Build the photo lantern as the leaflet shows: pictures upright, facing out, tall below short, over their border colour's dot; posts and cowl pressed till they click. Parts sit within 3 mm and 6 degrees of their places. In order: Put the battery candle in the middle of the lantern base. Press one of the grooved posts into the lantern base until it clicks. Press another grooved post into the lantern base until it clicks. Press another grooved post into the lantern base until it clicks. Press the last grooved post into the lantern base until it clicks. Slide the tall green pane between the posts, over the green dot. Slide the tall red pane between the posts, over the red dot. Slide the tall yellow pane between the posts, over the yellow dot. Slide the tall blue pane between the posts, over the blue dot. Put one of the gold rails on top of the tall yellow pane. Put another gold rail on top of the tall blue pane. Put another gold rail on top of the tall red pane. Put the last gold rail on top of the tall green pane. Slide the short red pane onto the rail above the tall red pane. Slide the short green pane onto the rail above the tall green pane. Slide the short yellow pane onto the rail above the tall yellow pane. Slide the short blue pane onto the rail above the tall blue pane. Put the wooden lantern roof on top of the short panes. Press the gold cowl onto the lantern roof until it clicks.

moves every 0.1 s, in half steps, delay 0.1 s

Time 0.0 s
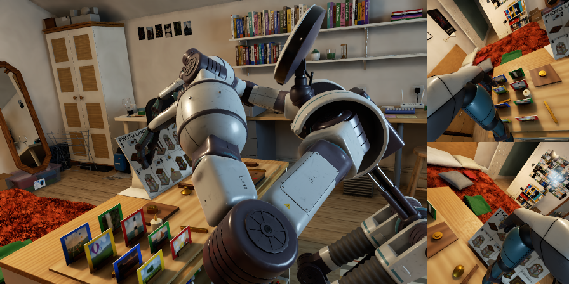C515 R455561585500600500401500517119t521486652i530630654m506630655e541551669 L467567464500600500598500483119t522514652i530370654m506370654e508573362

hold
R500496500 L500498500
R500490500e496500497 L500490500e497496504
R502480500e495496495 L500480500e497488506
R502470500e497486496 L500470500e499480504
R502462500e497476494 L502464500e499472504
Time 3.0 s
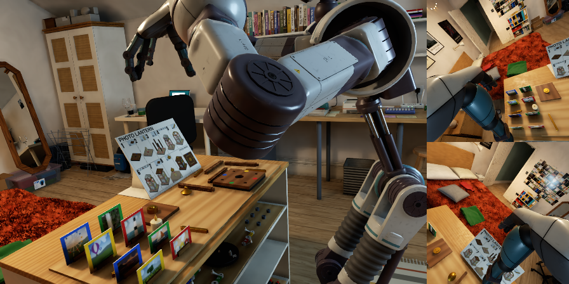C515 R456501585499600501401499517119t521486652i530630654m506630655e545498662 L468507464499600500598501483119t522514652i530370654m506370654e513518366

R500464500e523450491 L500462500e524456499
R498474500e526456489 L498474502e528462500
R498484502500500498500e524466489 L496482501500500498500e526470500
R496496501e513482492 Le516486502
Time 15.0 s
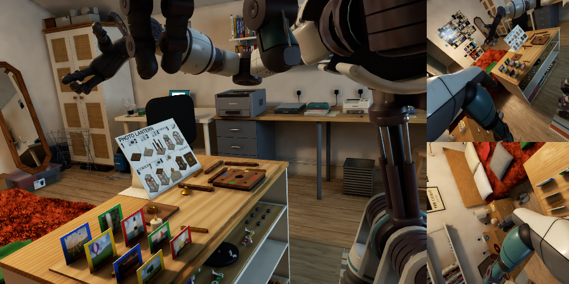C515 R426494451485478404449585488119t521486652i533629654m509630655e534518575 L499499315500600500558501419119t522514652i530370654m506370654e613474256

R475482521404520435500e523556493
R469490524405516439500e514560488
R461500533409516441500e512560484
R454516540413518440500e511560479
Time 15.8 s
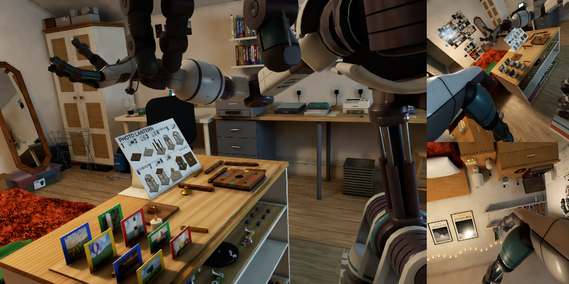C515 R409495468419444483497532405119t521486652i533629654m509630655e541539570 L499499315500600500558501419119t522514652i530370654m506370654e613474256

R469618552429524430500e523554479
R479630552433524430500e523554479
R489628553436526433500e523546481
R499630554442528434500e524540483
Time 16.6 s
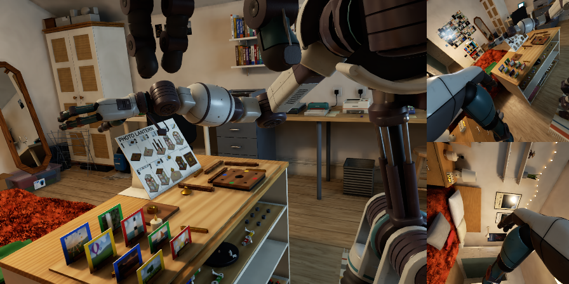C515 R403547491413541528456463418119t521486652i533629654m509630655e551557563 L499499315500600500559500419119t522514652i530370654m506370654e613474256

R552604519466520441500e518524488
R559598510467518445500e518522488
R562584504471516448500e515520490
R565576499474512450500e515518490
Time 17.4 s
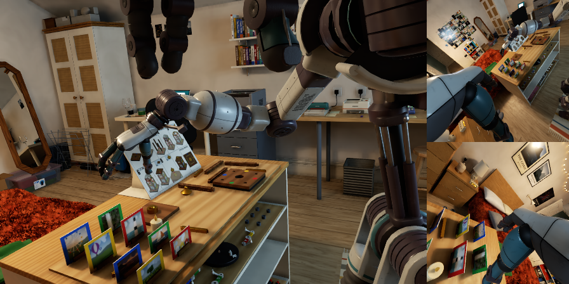C515 R428585494470595513419482444119t521486652i533629654m509630655e559565560 L499499315500600500558500419119t522514652i530370654m506370654e613474256

R550530491488504470500e507510493
R542524491489502474500e505508495
R533516492491502479500e504506497
R527512496494502485500e504504497
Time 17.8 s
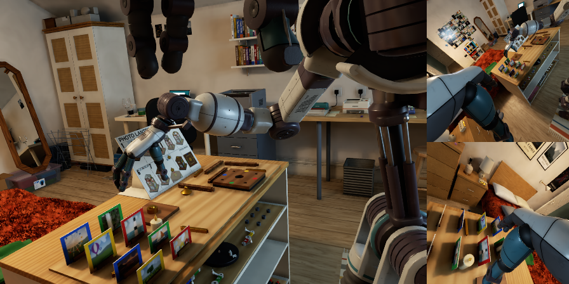C515 R440591492491600504415494448119t521486652i533629654m509630655e561567558 L499499315500600500559500419119t522514652i530370654m506370654e613474256

R519508496495500489500e502504498
R510506497
hold
R500498500
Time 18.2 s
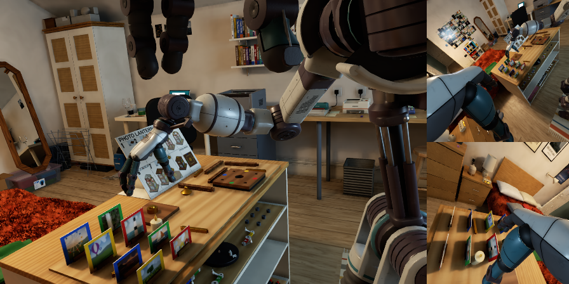C515 R444593491499600500414499448119t521486652i533629654m509630655e562568558 L499499315500600500558500419119t522514652i530370654m506370654e613474256

hold
hold
Ri501499501
R500504500500496498500t500503501i501493501m500496500
R500508500500488498500t500507501i500490501m500493500
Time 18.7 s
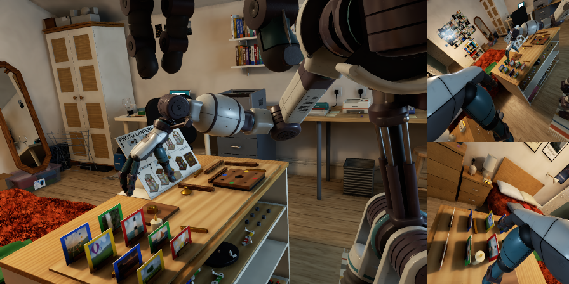C515 R444593491499600500414500448119t521486652i533630654m509630655e562568558 L499499315500600500559500419119t522514652i530370654m506370654e613474256

R500514500500478500500t500510501i500490500m500490500
R500520498500470500500t500510500m500490500
R501526496498464500500t500510500i500495499m500489500
R499526496498462500500t500510500i500493500m500489500
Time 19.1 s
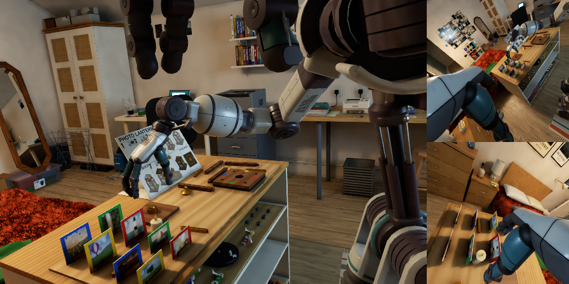C515 R444596491500600501422500437100t522497653i534616655m509620654e561567559 L499499315500600500558500419119t522514652i530370654m506370654e613474256

R500528498498462500500t500511500i500490500m500489500
R500530498498462500500t500511500i500489500m500490500
R500536498498468500500t500510500i500490500m500495500
R500540498500476500500t500504500i500497500m500495500
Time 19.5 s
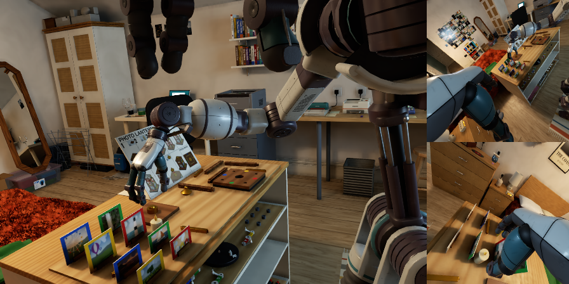C515 R444602490500600500442499419075t522510653i534605655m509605654e558566559 L499499315500600500558500419119t522514652i530370654m506370654e613474256

R500538498500488498500t500503500i500497500m500496500
R500530500t500505500i500497500
R500516500t499500500i500499500
R502506500500500500500t500501500i500499500m500498500
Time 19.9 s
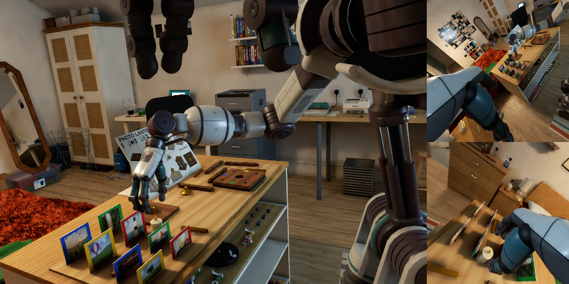C515 R444609490500600499451500413063t522516653i534599655m509600655e556567557 L499499315500600500558500419119t522514652i530370654m506370654e613474256

Rt500499500i500501500m500499500
hold
hold
R500506500
R500514502
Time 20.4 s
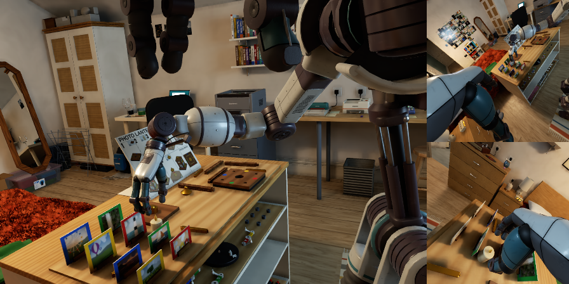C515 R444610490500600499452500413062t521517653i534600655m509599655e557567557 L499499315500600500559500419119t522514652i530370654m506370654e613474256

R500528502500500502500
R500538502
R500548500
R500552500
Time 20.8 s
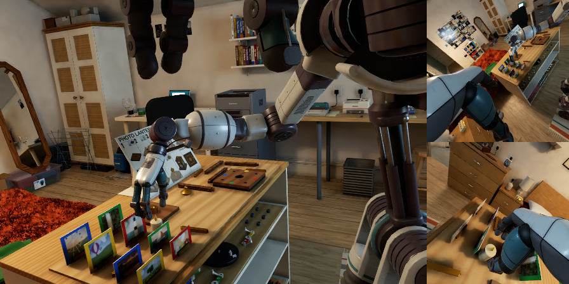C515 R444615490499600499452499413062t521517653i534600655m509599655e558569556 L499499315500600500558500419119t522514652i530370654m506370654e613474256

R500552500
R500544498
R500530500
R500518500
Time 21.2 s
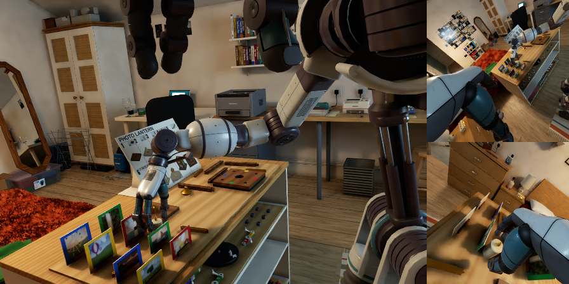C515 R444625490499600499451499413062t521517653i534600655m509599655e559572554 L499499315500600500559500419119t522514652i530370654m506370654e613474256

R500508500
hold
hold
hold
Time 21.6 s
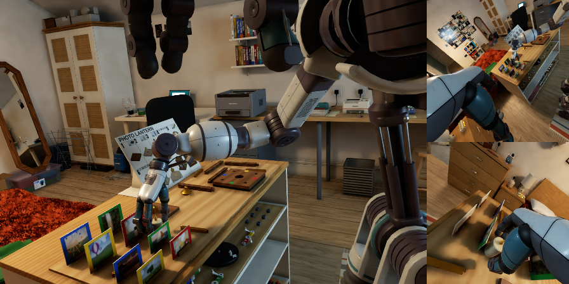C515 R444627490499600499451499413062t521517653i534600655m509599655e559572553 L499499315500600500559500419119t522514652i530370654m506370654e613474256

Rt500503500i500496500m501496500
Rt500505500i500495500m501495500
Ri500495500m500495500
Rt500504500i500494500m500495500
Rt500504500i500494500m500495500
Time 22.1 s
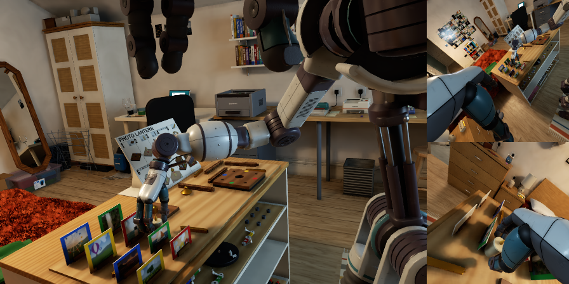C515 R444627490499600499451499413052t522521653i534594655m509594655e559572553 L499499315500600500559500419119t522514652i530370654m506370654e613474256

Rt500504500i500494500m500495500
Rt500504500i500494500m500495500
Rt500504500i500494500m500495500
Rt500504500i500494500m500495500
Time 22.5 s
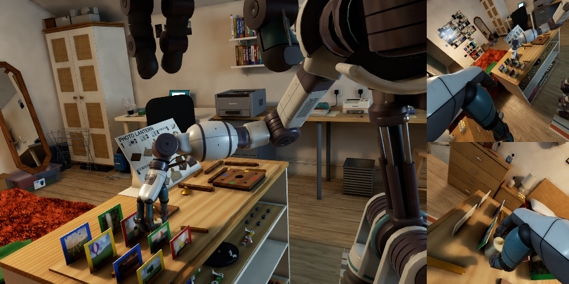C515 R444627490499600499451499413040t522526653i534586655m509587655e559572553 L499499315500600500558500419119t522514652i530370654m506370654e613474256

Rt500504500i500493500m500495500
Rt500505500i500493500m500495500
Rt499500500i500498500m500495500
Rm500495500
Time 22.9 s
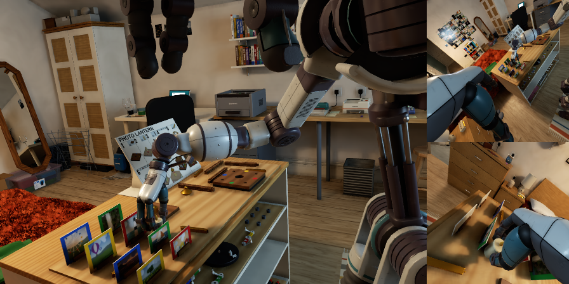C515 R444627490499600499451499413031t521529654i534580656m509581655e559572553 L499499315500600500559500419119t522514652i530370654m506370654e613474256

Rt500508499i499494499m500497499
Rt502521495i499488497m499493497
Rt503529492i498485495m499490495
R500498500
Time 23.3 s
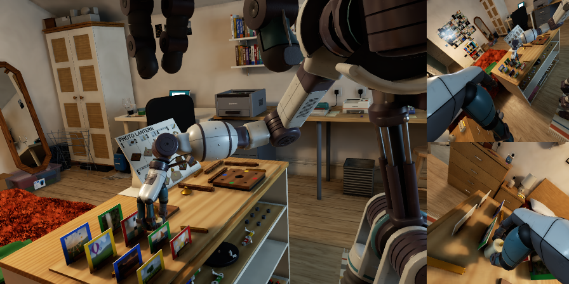C515 R444627490499600499451499413028t521530653i534579655m509579654e559572553 L499499315500600500558500419119t522514652i530370654m506370654e613474256

R500492500i497485495m500489496
R500482500
R500470500
R500466500
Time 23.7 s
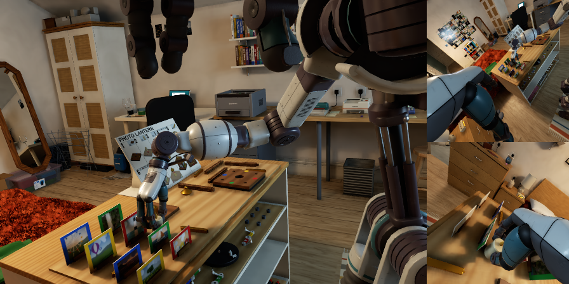C515 R444625490499600499451499413027t521531653i534579655m509579654e559572554 L499499315500600500558500419119t522514652i530370654m506370654e613474256

R500470500
R500482500
R500490500
hold
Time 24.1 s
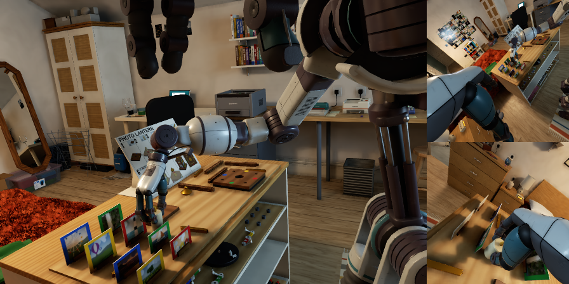C515 R444620490499600499451499413027t521531653i534579655m509579654e559570555 L499499315500600500559500419119t522514652i530370654m506370654e613474256

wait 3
R500498502
R497492508500504500500
R496484516500508500500
R492466531500516500500
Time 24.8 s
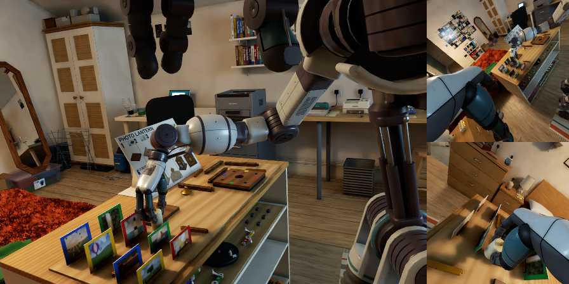C515 R444619491499600499451499413027t521531653i534579655m509579654e559570556 L499499315500600500559500419119t522514652i530370654m506370654e613474256

R490450547500526500500
R485434563500534500500
R488430571500538500500
R498438576500540500500t505530491i498483494m499487494
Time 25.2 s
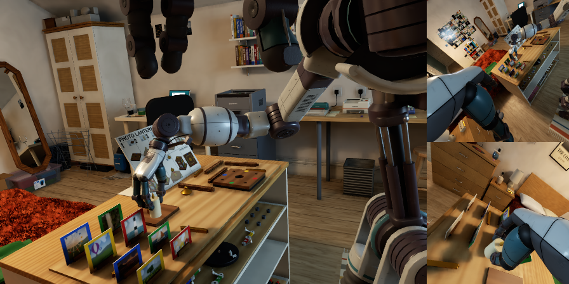C515 R442610499499600499437499422027t521531653i534579655m509579654e561566560 L499499315500600500558501419119t522514652i530370654m506370654e613474256

R514452579500542500500t505533490i497481494m499486494e552472531
R535474583500542500500t506536488i497479493m499484493
R551486586500540502500
R561498589500540500500
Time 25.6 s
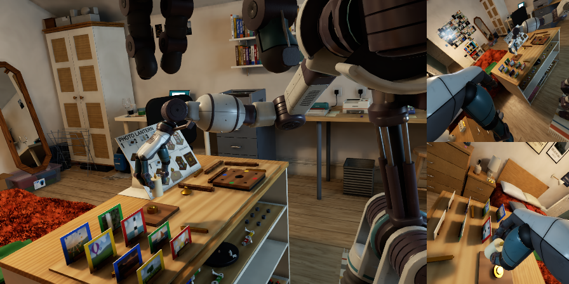C515 R444599515499600499417499444027t521531653i535578655m509578654e571559567 L499499315500600501559501419119t522514652i530370654m506370654e613474256

R563500589500542500500
R565500589502542500500
R565502587502540500500
R562504581500538500500e584440521
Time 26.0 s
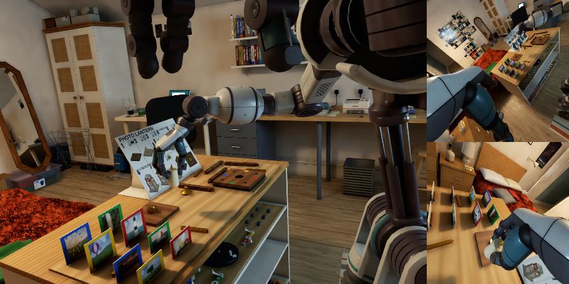C515 R457599533499600499405499470026t521531653i536578655m509578654e591549574 L499499316500600501558501419119t522514652i530370654m506370654e613474256

R561508573500536500500e578466505
R565512571500538500500e584514475
R573520572500540498500t506534489i495481493m499485494e591544456
R579522575502542498500t506536488i495479493m499484493e590544450
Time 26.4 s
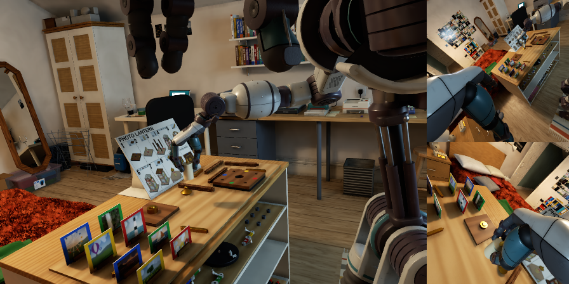C515 R469600549498600498400498496026t521531653i536578655m509578654e608543574 L499499315500600501559501419119t522514652i530370654m506370654e613474256

R581522573502540498500
R579522571502540498500m499485493
R579524571502542498500t506536488i496479492
R579524573502542498500
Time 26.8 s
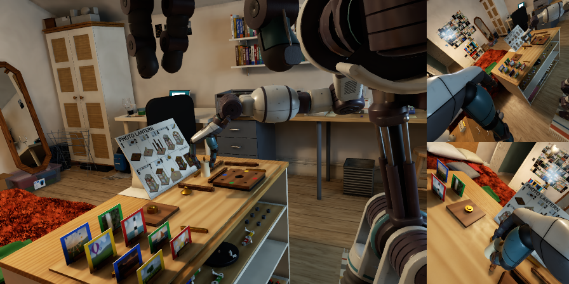C515 R485605564498600499403498524027t521531653i534578656m509578654e626551564 L499499315500600501559501419119t522514652i530370654m506370654e613474256

R579524571502542498500
R579524571500542498500
R579526571500542498500
R577526571502540498500
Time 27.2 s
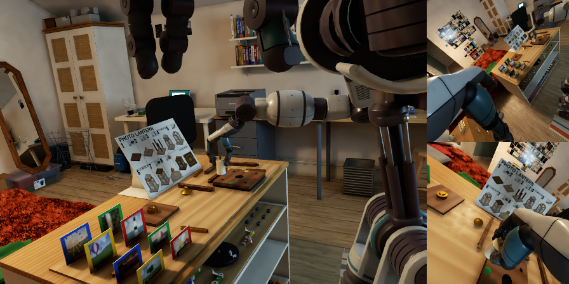C515 R501609579498600499414499552027t522531653i534578655m509578654e639558552 L499499315500600500559501419119t522514652i530370654m506370654e613474256

R574528566502538498500
R561530555502532498500
R545532540500524498500
R523530521500514498500
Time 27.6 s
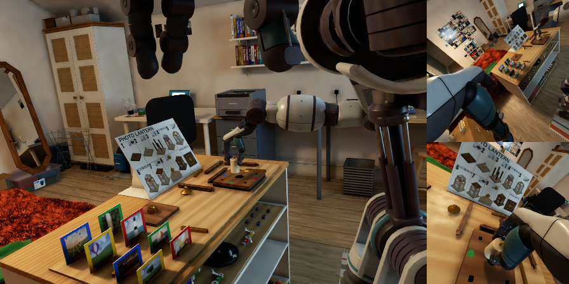C515 R516614593498600500431499572027t522531653i534578655m509578654e646563542 L499499315500600500558501419119t522514652i530370654m506370654e613474256

R509524507m499485494
R500516500t505532490i497481493m499487495
Rt505526493i497484495m499490496
hold
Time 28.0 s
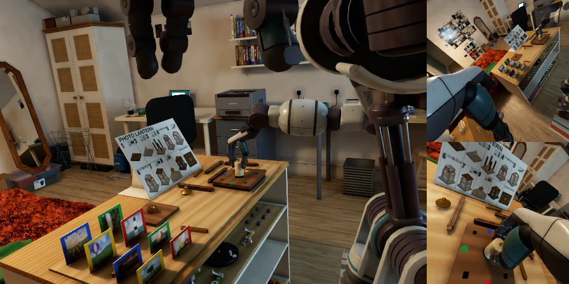C515 R519619596498600500435499576027t522531653i534578655m509578654e646566539 L499499315500600500559500419119t522514652i530370654m506370654e613474256

hold
hold
hold
R500502502
hold
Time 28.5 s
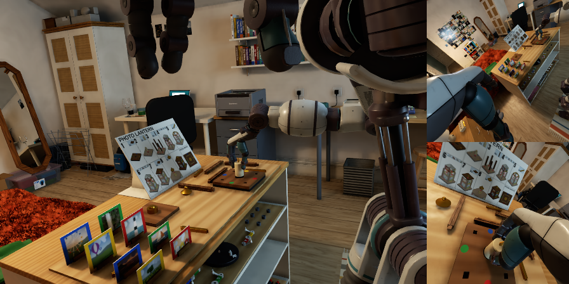C515 R519619596499600500435499576027t522530653i534579656m508578654e646566539 L499499315500600500559500419119t522514652i530370654m506370654e613474256

R500504502500500502500
R500506502
R500508502t503527492
R500510500e499496504
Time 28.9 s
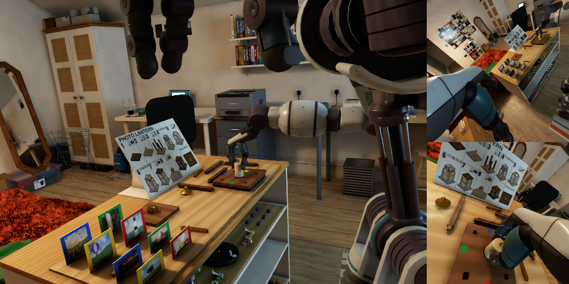C515 R519620596498600500435499576027t523530653i534579656m508578654e646566538 L499499315500600500558500419119t522514652i530370654m506370654e613474256

R500510500e500498502
R500512500
R500512500
R500512500
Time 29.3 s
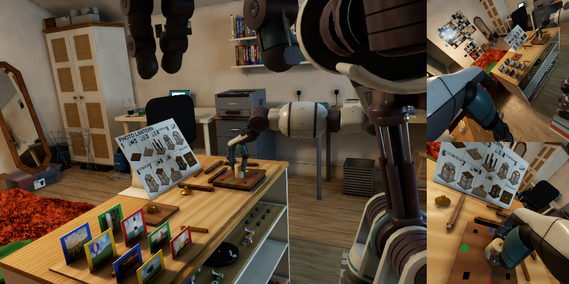C515 R519622596498600500435499576027t522531653i534579656m508578654e646566538 L499499315500600500558500419119t522514652i530370654m506370654e613474256

R500510498
R500508498
R500506500
Rt503527492i498483494
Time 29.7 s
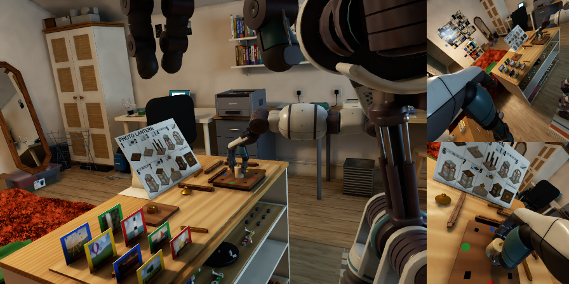C515 R519624596498600500435498576027t522531653i534579656m508578654e646567537 L499499315500600500558500419119t522514652i530370654m506370654e613474256

R500500500t503531491i497481493m500488495
Rt504535488i497479492m500487494
Rt504535489
Ri496480493
